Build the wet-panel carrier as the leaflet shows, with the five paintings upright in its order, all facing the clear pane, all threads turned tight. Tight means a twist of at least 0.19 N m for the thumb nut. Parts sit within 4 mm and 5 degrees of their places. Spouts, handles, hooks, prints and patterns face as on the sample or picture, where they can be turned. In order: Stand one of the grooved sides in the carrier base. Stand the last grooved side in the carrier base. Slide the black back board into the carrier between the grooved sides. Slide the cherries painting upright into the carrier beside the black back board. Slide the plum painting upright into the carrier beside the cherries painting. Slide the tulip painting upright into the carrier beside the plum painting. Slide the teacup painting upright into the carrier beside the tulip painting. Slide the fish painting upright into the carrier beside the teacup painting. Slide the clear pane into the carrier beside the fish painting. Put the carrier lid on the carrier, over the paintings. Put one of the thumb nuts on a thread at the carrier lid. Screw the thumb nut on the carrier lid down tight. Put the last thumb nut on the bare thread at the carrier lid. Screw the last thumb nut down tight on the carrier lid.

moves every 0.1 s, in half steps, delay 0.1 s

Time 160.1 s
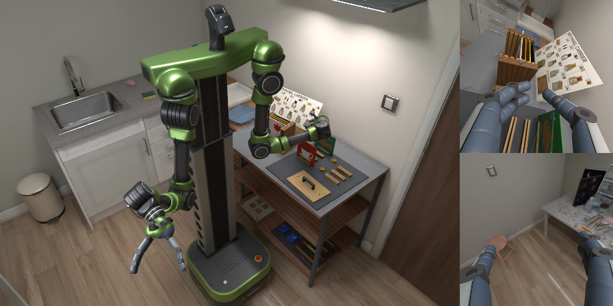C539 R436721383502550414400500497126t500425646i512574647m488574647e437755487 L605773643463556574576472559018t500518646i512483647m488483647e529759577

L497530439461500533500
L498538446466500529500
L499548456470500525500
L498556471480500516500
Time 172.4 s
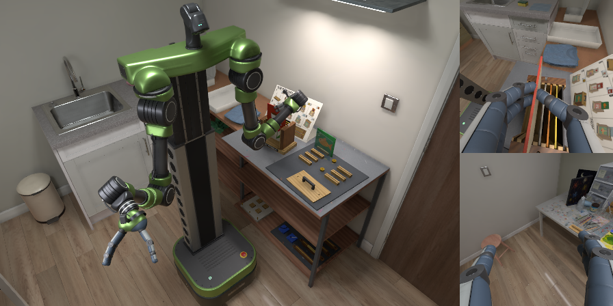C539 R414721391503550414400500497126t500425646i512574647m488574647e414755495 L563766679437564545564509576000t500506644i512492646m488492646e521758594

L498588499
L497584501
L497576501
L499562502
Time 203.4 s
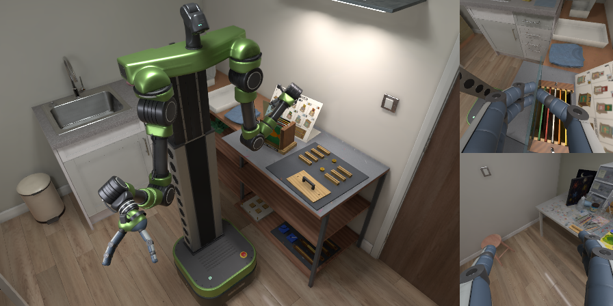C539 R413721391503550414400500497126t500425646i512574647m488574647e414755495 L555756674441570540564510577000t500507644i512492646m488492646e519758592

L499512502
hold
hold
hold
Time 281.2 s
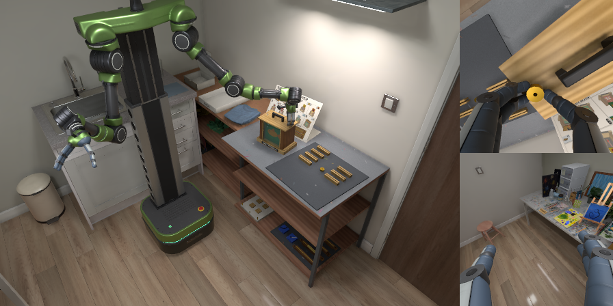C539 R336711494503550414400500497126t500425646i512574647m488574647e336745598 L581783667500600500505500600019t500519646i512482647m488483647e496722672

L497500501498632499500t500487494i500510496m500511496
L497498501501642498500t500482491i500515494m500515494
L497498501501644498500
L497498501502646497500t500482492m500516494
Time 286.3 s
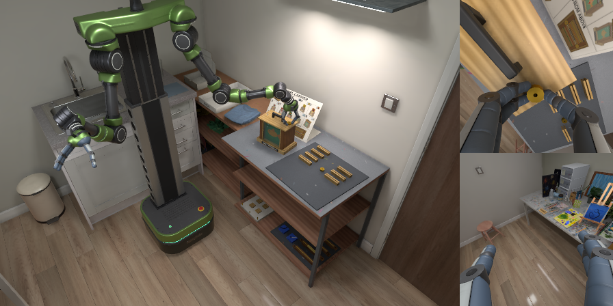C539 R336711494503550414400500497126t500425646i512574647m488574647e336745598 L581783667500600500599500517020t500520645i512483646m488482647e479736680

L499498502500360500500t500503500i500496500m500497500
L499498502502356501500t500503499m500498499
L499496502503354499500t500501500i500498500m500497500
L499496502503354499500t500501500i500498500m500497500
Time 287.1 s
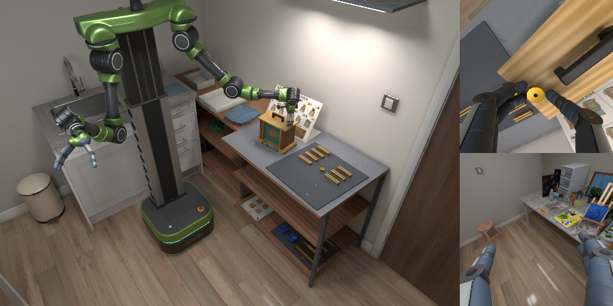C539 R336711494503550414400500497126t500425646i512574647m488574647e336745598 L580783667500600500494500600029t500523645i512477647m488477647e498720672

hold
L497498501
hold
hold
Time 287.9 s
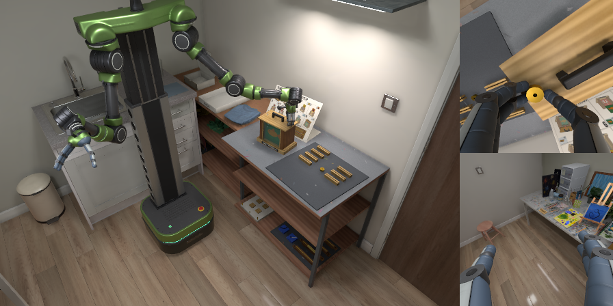C539 R336711494503550414400500497126t500425646i512574647m488574647e336745598 L580783667500600500489500599022t500520646i512481647m488481647e499719672

L497498501498554499500t500499500i500502500m500501500
L497498501498594499500t500493497i500505498m500506498
L497498501498624499500t500485493i500511496m500511495
L499498502501638498500t500480490i500514494m500515493
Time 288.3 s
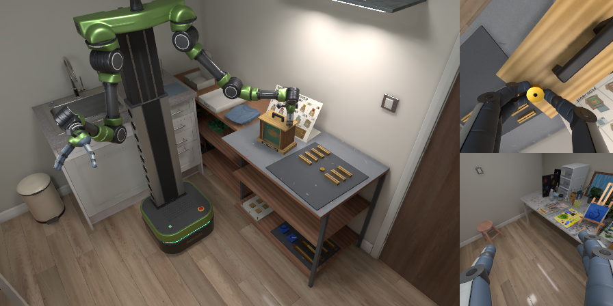C539 R336711494503550414400500497126t500425646i512574647m488574647e336745598 L581783667499600499521501598018t500518646i512483647m488483647e495724672

L498498499501642498500t500481491
L498496499502644497500i500514495m500515494
L497496501499644497500t500482492i500513495
L497496501499638497500
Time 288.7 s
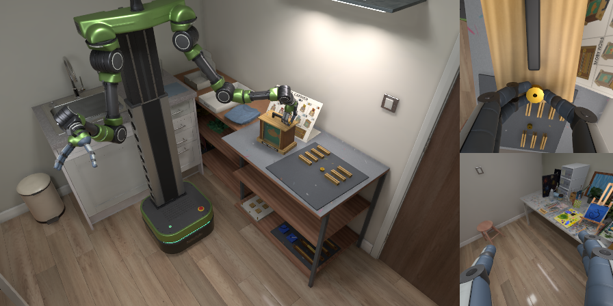C539 R336710494503550414400500497126t500425646i512574647m488574647e336745598 L581783667498600500589501546016t500517645i512484646m488484646e482734678

L499494502500600496500
L499494502500558496500
hold
hold
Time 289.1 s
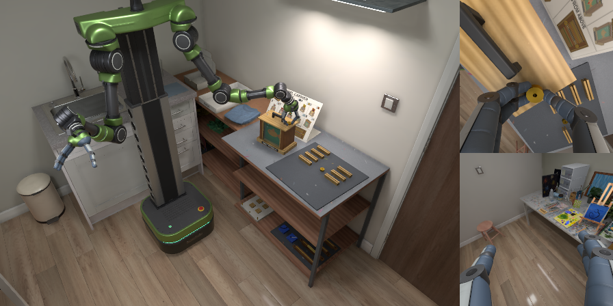C539 R336711494503550414400500497126t500425646i512574647m488574647e336745598 L581783667500600501600500504016t500517645i512484646m488484646e479736681

hold
hold
L498496503498496499500t500491497i500507498m500507498
L496496503498486499500t500501500i500501500m500501500
L496496503500448500500t500502500i500499500m500499500
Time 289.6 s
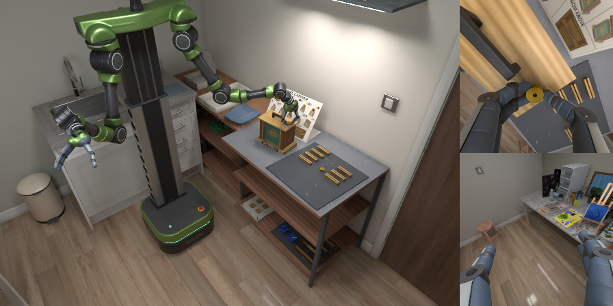C539 R336711494503550414400500497126t500425646i512574647m488574647e336745598 L581783667500600500600500503017t500517645i512483646m488483647e478737681

L496496503499406502500t500502500i500497500m500498500
L498498503499374502500t500503500i500496500m500497500
L499498502500360500500i500496500m500496500
L499498502503356499500t500502500
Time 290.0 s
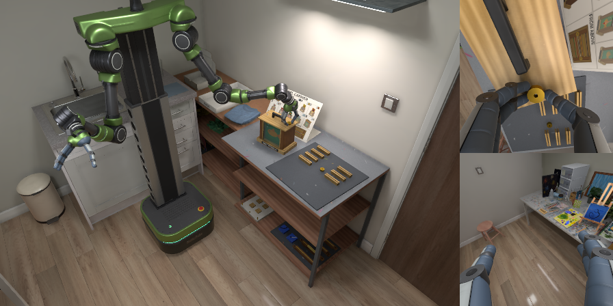C539 R336711494503550414400500497126t500425646i512574647m488574647e336745598 L580783667499600499586502550024t500521645i512480646m488481647e483734677

L499496502503354499500
L499496502503354499500i500499500m500498500
L498496503503360499500t500501500i500499500
L498496503503398499500t500501500i500499500
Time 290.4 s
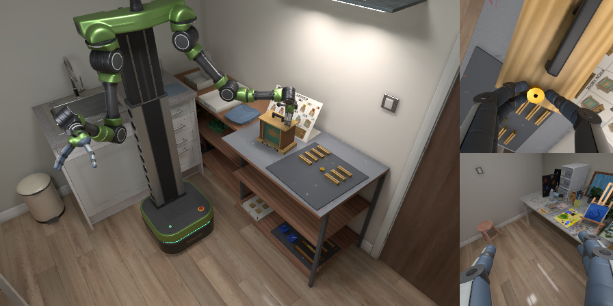C539 R336711494503550414400500497126t500425646i512574647m488574647e336745598 L580783667500600499523501597028t500523645i512478646m488478647e494724673

Lt500501500i500499500
L498496503502478501500t500501500
hold
L497498501
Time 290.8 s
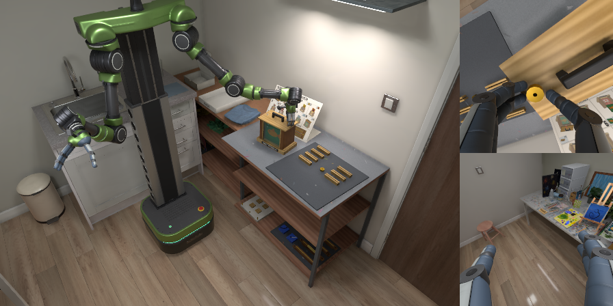C539 R336711494503550414400500497126t500425646i512574647m488574647e336745598 L580783667500600500489500599030t500524645i512477646m488477647e499720672

hold
hold
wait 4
Lt500495500i500504500m500506500
L497498501500502500500
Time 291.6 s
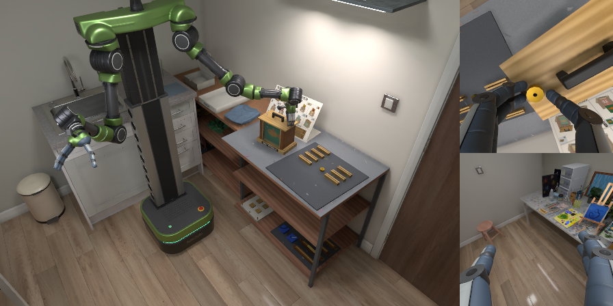C539 R336711494503550414400500497126t500425646i512574647m488574647e336745598 L580783667500600500489500599030t500524645i512477646m488477647e499719672

L497498501500506500500t500495500i500504500m500506500
L499498502498516499500t500495500i500504500m500506499
L499498502498552499500t500495500i500504500m500501499
L499498502498592499500t500501500i500505500
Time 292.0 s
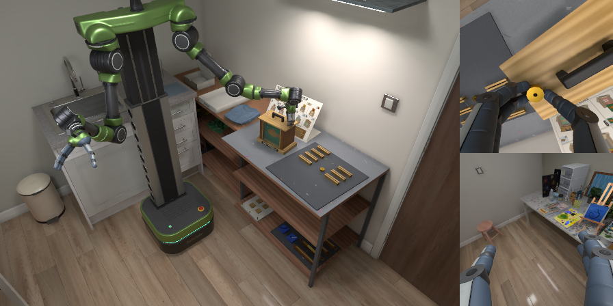C539 R336711494503550414400500497126t500425646i512574647m488574647e336745598 L581783667500600500494500600019t500519646i512482647m488483647e497721672

L497498501500624500500t500493497i500505498m500506498
L497498501501638498500t500486494i500510496m500513496
L499498502501644498500t500480491i500513494m500516494
L499498502501644498500m500514495
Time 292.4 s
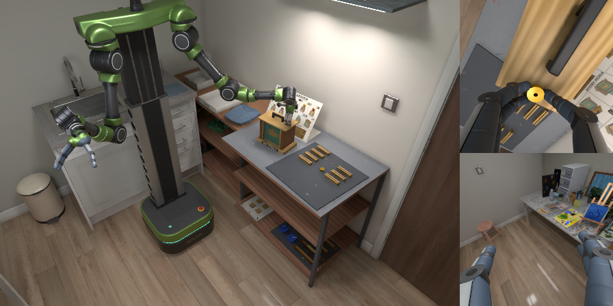C539 R336711494503550414400500497126t500425646i512574647m488574647e336745598 L581783667499600499556501583017t500518645i512484646m488485646e486731675

L499496502499644497500
L497496501500638496500m500514495
L499496502500600496500
L499496502500556496500
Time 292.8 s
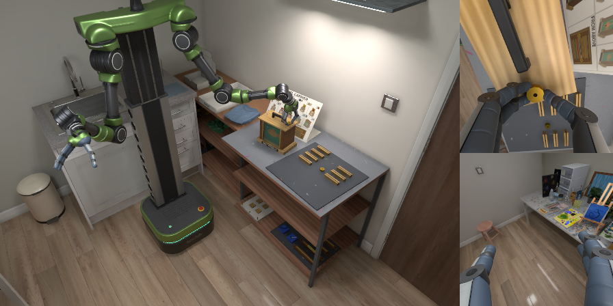C539 R336711494503550414400500497126t500425646i512574647m488574647e336745598 L581783667499600500598501519016t500517645i512484646m488485646e479736680

L499496502499522497500
hold
hold
hold
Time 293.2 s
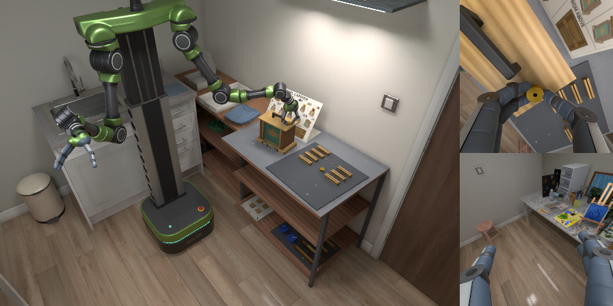C539 R336711494503550414400500497126t500425646i512574647m488574647e336745598 L581783667500600500600500503016t500517645i512484646m488484646e478737681

L498496503500496500500t500491497i500506498m500507498
L498496503500486500500t500501500i500501500m500501500
L496496503500448500500t500502500i500499500m500499500
L496498503500408500500t500503500i500497500m500498500
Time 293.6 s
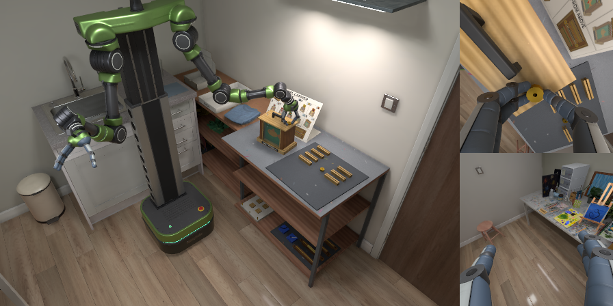C539 R336711494503550414400500497126t500425646i512574647m488574647e336745598 L581783667500600500600500507018t500518645i512483646m488483647e479737681

L498498503500376500500t500503500i500496500m500497500
L499498502500360500500i500496500m500497500
L499498502500354500500t500502500i500498500
L499496502503354499500t500501500i500499500m500497500
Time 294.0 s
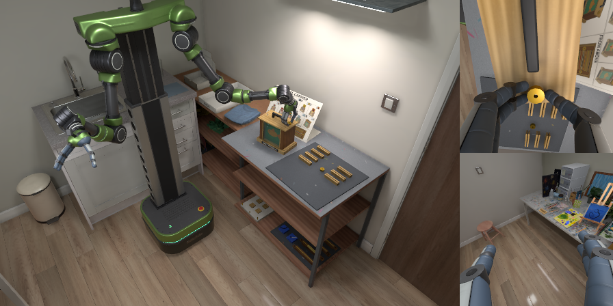C539 R336711494503550414400500497126t500425646i512574647m488574647e336745598 L580783667499600499567502574026t500522645i512479646m488480647e485732676

L501496503503354499500t500501500i500499500
L498496503503362499500t500501500i500498500
L498496503503398499500
hold
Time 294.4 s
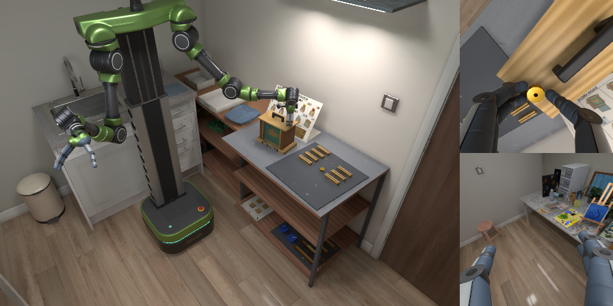C539 R336711494503550414400500497126t500425646i512574647m488574647e336745598 L580783667500600499499501600029t500524645i512478646m488478647e497722672

hold
hold
hold
Lm500499499
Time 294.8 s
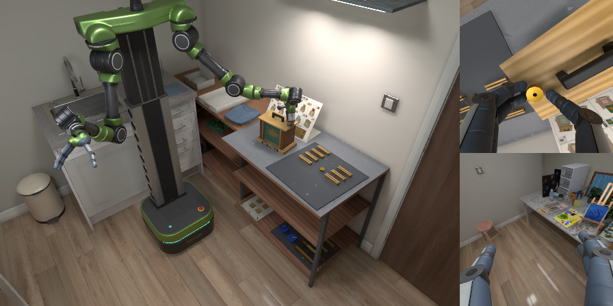C539 R336711494503550414400500497126t500425646i512574647m488574647e336745598 L580783667500600500489500599029t500524645i512477646m488478647e499720672

Lt500496500i500504500m500506499
Lm500505500
L499498502500504500500t500496500
L499498502500508500500t500496500i500504500m500504500
L497498501500534500500t500496500i500504500m500505500
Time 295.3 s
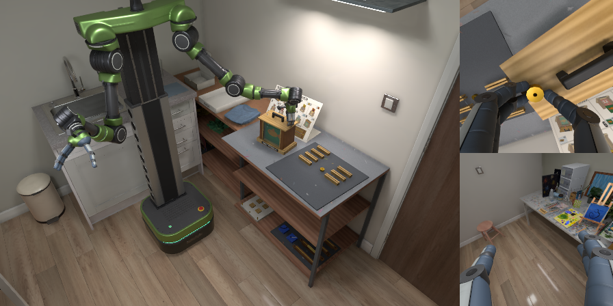C539 R336711494503550414400500497126t500425646i512574647m488574647e336745598 L580783667500600500490500599021t500520645i512481646m488482647e499720672

L497498501500574500500t500498500i500499500m500501500
L497500501500610500500t500494497i500504498m500505498
L499498502500632500500t500487495i500509497m500510496
L497498501501642498500t500482492i500514495m500514494
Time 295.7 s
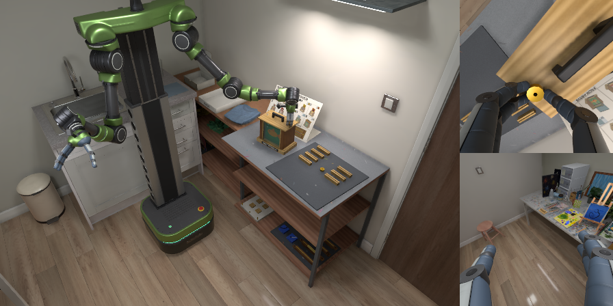C539 R336711494503550414400500497126t500425646i512574647m488574647e336745598 L581783667499600499530501595018t500518645i512482646m488484647e491727674

L497498501501644498500i500512496
L497496501499646497500i500512496m500514495
L497496501499644497500t500483492
L497496501500620496500
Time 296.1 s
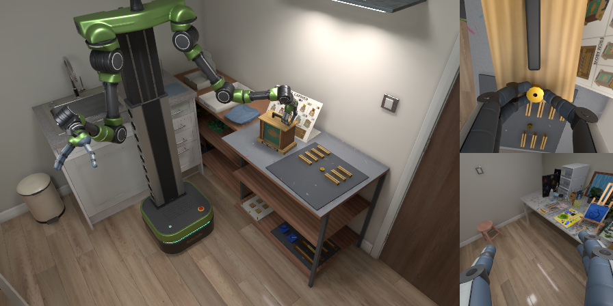C539 R336711494503550414400500497126t500425646i512574647m488574647e336745598 L581783667498600500584502554016t500517644i512484645m488484646e483734677

L499496502498578495500
hold
hold
hold
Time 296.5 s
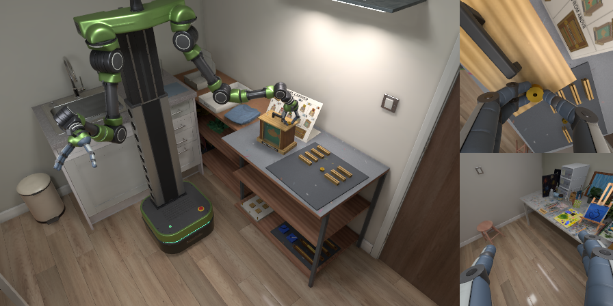C539 R336711494503550414400500497126t500425646i512574647m488574647e336745598 L581783667500600500600500504016t500517644i512484646m488484646e478737681

hold
L498496503500496500500t500487495i500509497m500511496
L498496503500486500500t500496499i500503499m500504499
L496496503500448500500t500501500i500499500m500499500
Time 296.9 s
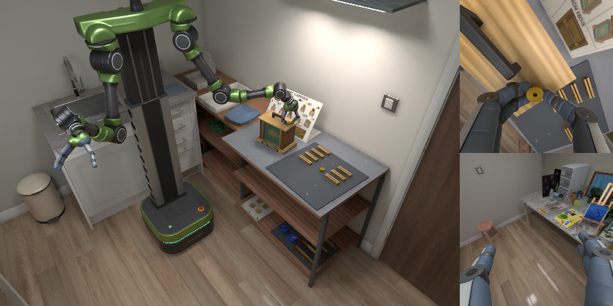C539 R336711494503550414400500497126t500425646i512574647m488574647e336745598 L581783667500600500600500505017t500517644i512483646m488484646e478737681

L496498503500408500500t500502500i500498500m500498500
L498498503500374500500t500503500i500497500m500497500
L498498503502360501500i500496500m500497500
L499498502502354501500t500501499
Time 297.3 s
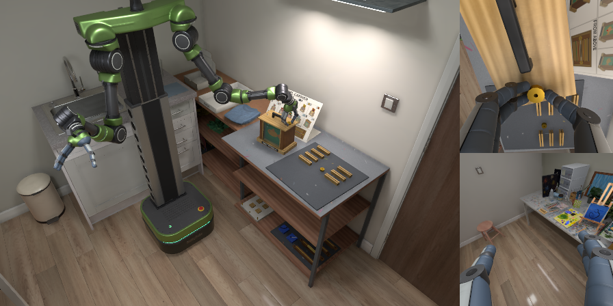C539 R336711494503550413400500497126t500425646i512574647m488574647e336745598 L580783667499600499586501550023t500521645i512481646m488481647e481735679

L499496502503354499500t500501499
L499496502503354499500m500497500
L498496503503362499500t500501501i500499501
L498496503503398499500t500502501i500498501
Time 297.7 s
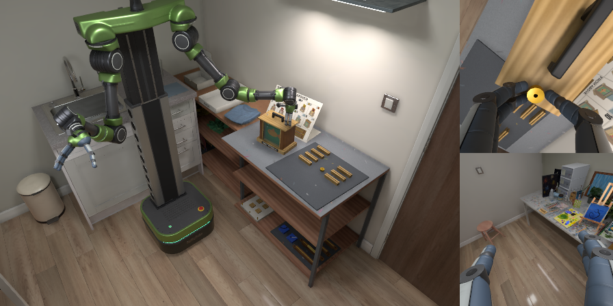C539 R336711494503550414400500497126t500425646i512574647m488574647e336745598 L580783667500600499523501597026t500522644i512479646m488479647e491727673

hold
L498496503m500499500
hold
hold
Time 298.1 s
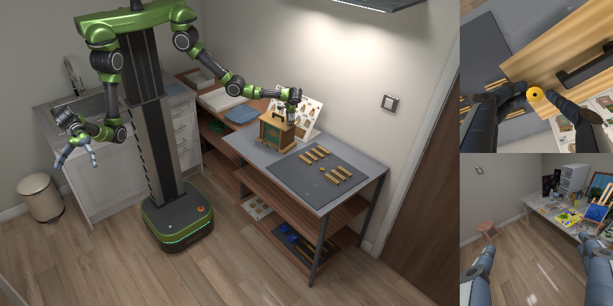C539 R336711494503550414400500497126t500425646i512574647m488574647e336745598 L580783667500600500489500599029t500524645i512477647m488477647e499720672

hold
Lt500496501i500505500m500505500
L498498499500502500500
L497498501500506500500t500496500i500505500m500505500
L497498501500516500500t500494500i500505500m500505500
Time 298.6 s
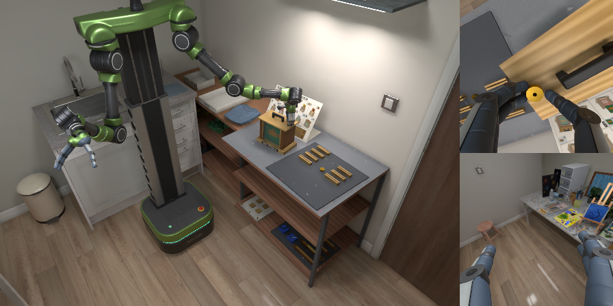C539 R336711494503550414400500497126t500425646i512574647m488574647e336745598 L580783667500600500489500599024t500521646i512480647m488480647e499720672

L499498502500554500500t500494500i500506500m500505500
L499500502500594500500t500499499i500502499m500501499
L497500501500624500500t500493496i500507497m500506497
L497500501500638500500t500485493i500512495m500511495
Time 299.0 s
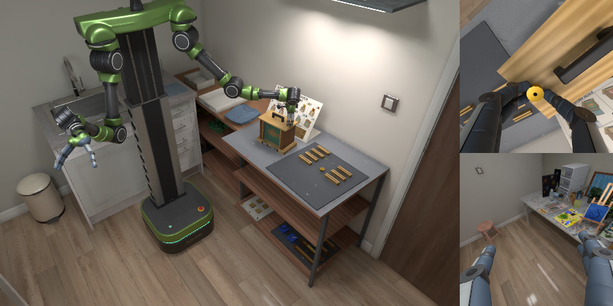C539 R336711494503550414400500497126t500425646i512574647m488574647e336745598 L581783667499600499521501598019t500519646i512482647m488482647e492726673

L499498502499644497500t500481491i500515494m500515494
L499496502499646497500m500514495
L497496501500646496500t500482493
L497496501500638496500
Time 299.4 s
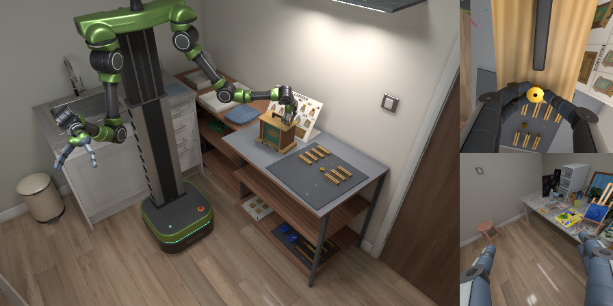C539 R336711494503550414400500497126t500425646i512574647m488574647e336745598 L581783667498600499584502554016t500517644i512484646m488484646e482734678

L499496502500600496500
Li500513495
L499496502499522497500
hold
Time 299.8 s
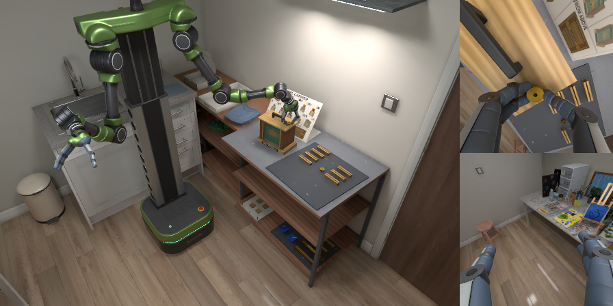C539 R336711494503550414400500497126t500425646i512574647m488574647e336745598 L581783667500600500600500506016t500517644i512484646m488484646e479736681

hold
hold
L498496503498496499500t500491497i500507498m500507498
L498496503500486500500t500501500i500501500m500501500
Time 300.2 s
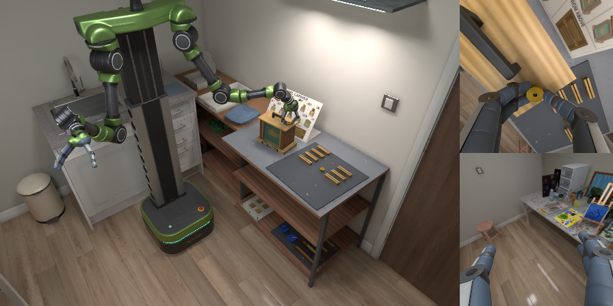C539 R336711494503550414400500497126t500425646i512574647m488574647e336745598 L581783667500600500600500503016t500517645i512484646m488484646e478737681

L498496503500448500500t500502500i500499500m500499500
L496498503500408500500t500502500i500497500m500498500
L498498503500376500500t500503500i500496500m500497500
L499498502500360500500i500496500m500497500
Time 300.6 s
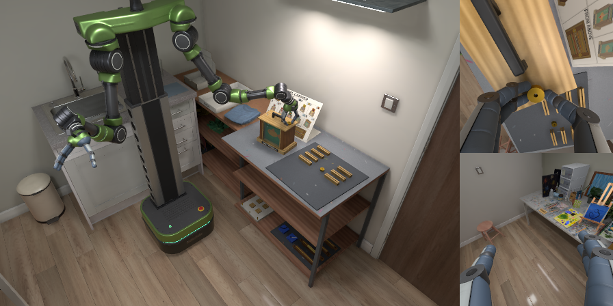C539 R336711494503550413400500497126t500425646i512574647m488574647e336745598 L580783667499600499591501542023t500521645i512481647m488481647e481735679

L499498502502354501500t500502500
L500496500503354499500i500497500m500498500
L499496502503354499500m500498500
L498496503503362499500t500501500
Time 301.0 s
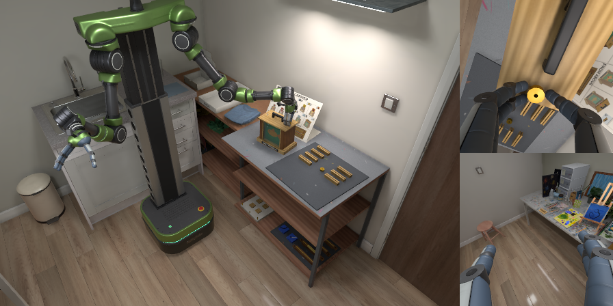C539 R336711494503550414400500497126t500425646i512574647m488574647e336745598 L580783667499600499542502591027t500523645i512478647m488479647e488729675

L498496503503398499500
Lm500499500
L498496503t500501500
hold
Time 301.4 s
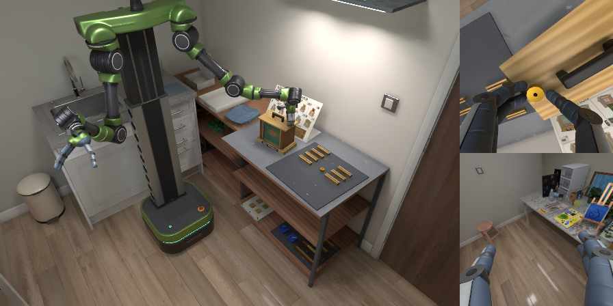C539 R336711494503550414400500497126t500425646i512574647m488574647e336745598 L580783667500600500490500599029t500524645i512477647m488477647e498720672

hold
hold
Lt500496500i500505500m500505500
L497498501500502500500
L497498501500506500500t500496500i500505500m500505500
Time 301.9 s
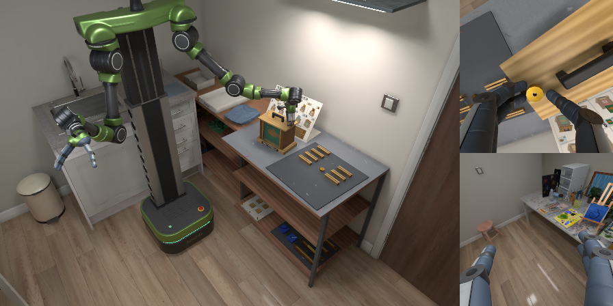C539 R336711494503550414400500497126t500425646i512574647m488574647e336745598 L580783667500600500489500599026t500523645i512479647m488479647e499720672

L497498501500516500500t500496500i500505500m500505500
L499500502500554500500t500496500i500506500m500505500
L499500502500594500500t500496501i500500499m500501500
L499500502500624500500t500494498i500506498m500505498
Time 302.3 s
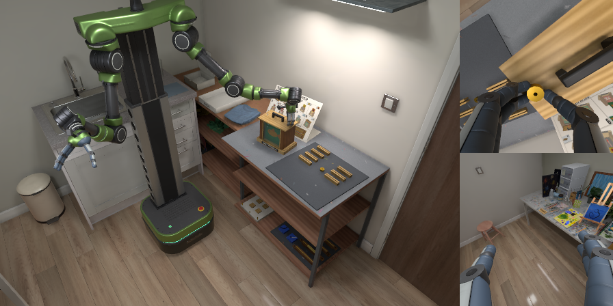C539 R336711494503550414400500497126t500425646i512574647m488574647e336745598 L581783667500600500498500600019t500519645i512482647m488483647e497721672

L497500501500638500500t500487495i500511496m500510496
L497500501501644498500t500482491i500516494m500515494
L497498501499646497500
L497498501499646497500t500482492i500515494m500515494
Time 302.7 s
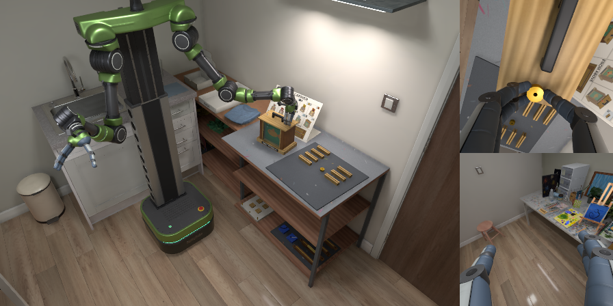C539 R336711494503550414400500497126t500425646i512574647m488574647e336745598 L581783667499600499564501577016t500517645i512484646m488484646e486731675

L499496502500638496500
L499496502500600496500
L499496502498558495500
hold
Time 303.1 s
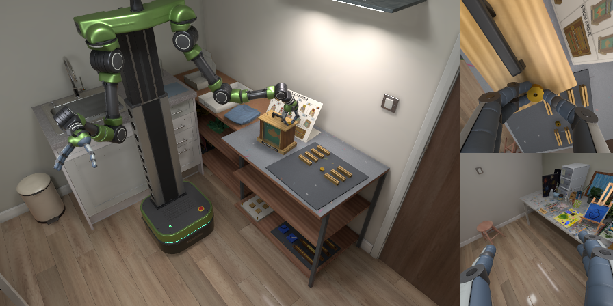C539 R336711494503550414400500497126t500425646i512574647m488574647e336745598 L581783667499600500599501513016t500517645i512484646m488485646e479736680

hold
hold
L499496502500500500500
L499496502500498500500t500491497i500508498m500507498
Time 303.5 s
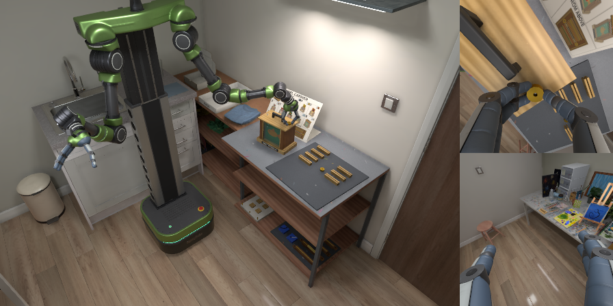C539 R336711494503550414400500497126t500425646i512574647m488574647e336745598 L581783667500600500600500503016t500517645i512484646m488485646e478737681

L499496502500494500500t500501500i500501500m500501500
L498498503500468500500t500502500i500499500m500499500
L498498503500428500500t500503500i500498500m500498500
L498498503500390500500t500503499i500496499m500497499
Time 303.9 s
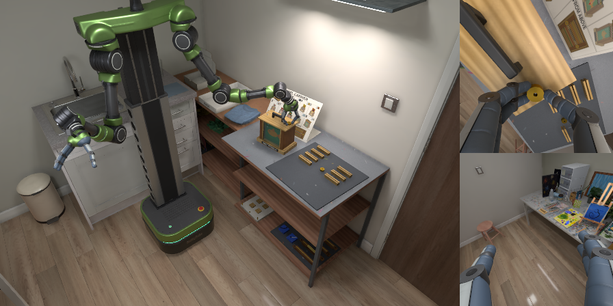C539 R336711494503550414400500497126t500425646i512574647m488574647e336745598 L581783667500600500599500511020t500520645i512483647m488483647e479737681

L499498502500366500500t500503500i500496500m500497500
L499498502501356498500t500503500m500497500
L499498502503354499500t500501500i500497500m500497500
L499498502503354499500t500501500
